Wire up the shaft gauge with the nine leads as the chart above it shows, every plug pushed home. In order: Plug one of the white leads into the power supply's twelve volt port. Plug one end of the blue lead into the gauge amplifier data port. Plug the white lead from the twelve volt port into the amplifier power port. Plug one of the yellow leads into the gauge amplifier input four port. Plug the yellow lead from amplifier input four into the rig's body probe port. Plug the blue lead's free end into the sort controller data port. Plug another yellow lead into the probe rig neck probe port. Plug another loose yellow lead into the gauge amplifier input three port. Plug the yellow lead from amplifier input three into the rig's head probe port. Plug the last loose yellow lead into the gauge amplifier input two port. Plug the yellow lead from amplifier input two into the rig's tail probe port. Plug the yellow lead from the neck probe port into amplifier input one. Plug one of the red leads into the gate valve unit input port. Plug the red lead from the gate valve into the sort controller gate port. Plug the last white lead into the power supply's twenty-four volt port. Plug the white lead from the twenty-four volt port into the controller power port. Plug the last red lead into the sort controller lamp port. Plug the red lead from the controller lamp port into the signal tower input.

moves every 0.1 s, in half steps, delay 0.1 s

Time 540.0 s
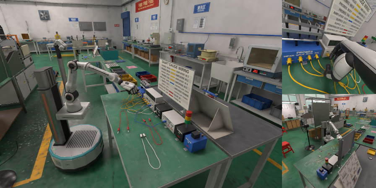C525 R481667597531593518591477466010t524545654i525589656m509561605r486557594l470555584e331585599

R482498504501480502500
R477498507502476504500
R471498510503470505500
R469496509502468504500
R463496512503462505500
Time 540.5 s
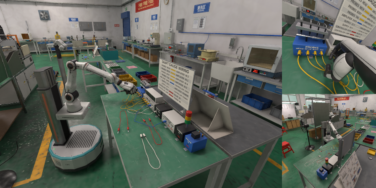C525 R474667600522594526597480490010t524545654i525589656m509561605r486557594l470555584e329584597

R458498514504454507500
R455498513502450508500
R454498514502450508500
R454500514500450509500
R454502516500452509500
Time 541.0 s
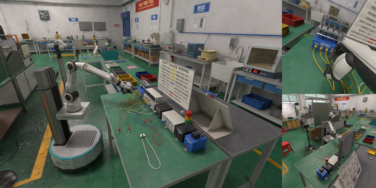C525 R462666604505595532594485531010t524545654i525589656m509561605r486557594l470555584e333586593

R454502516498452510500
R454504516498452510500
R461506515497458508500
R466508513497464508500
R476512510499472507500
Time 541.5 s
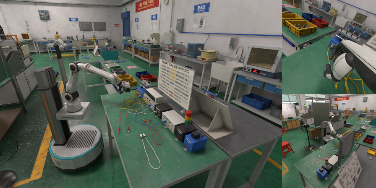C525 R450667609488596527573490567010t524545654i525589656m509561605r486557594l470555584e340588591

R485516505498482505500
R491512500500490504500
hold
hold
hold
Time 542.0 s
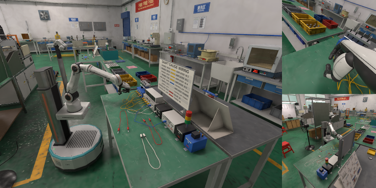C525 R447669610482595525565493576010t524545654i525589656m509561605r486557594l470555584e343590591

hold
hold
B501499500
B503494500
B507487500
B511480500
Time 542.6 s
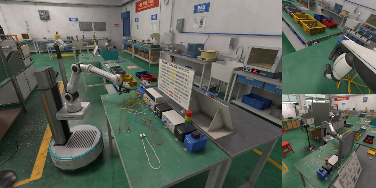C525 R448669607482595525565493576010t524545654i525589656m509561605r486557594l470555584e345590588

B515473500
B519467500
B522461499
B525456499
B527451500
